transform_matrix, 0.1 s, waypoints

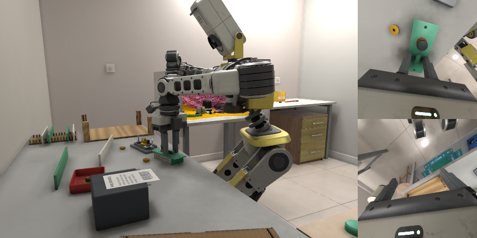R 309 -171 915, 0 0 -100, 0 100 0, 110. L 312 327 782, 0 0 -100, -77 -63 0, 31. Base. Camera 284 1124 1022, 0 -99 -17, -100 1 -2
right matrix: -1.000 0.000 0.000 0.309 0.000 1.000 0.000 -0.171 0.000 0.000 -1.000 0.915; gripper: 0.110
left matrix: 0.634 -0.773 -0.001 0.312 -0.773 -0.634 0.002 0.327 -0.002 0.000 -1.000 0.782; gripper: 0.031
base: 0.000 0.000 0.000

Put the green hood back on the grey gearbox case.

right matrix: -1.000 0.000 0.000 0.310 0.000 1.000 0.000 -0.171 0.000 0.000 -1.000 0.915
left matrix: 0.640 -0.769 -0.001 0.312 -0.769 -0.640 0.002 0.327 -0.002 -0.001 -1.000 0.783; gripper: 0.006
base: 0.001 0.000 0.000
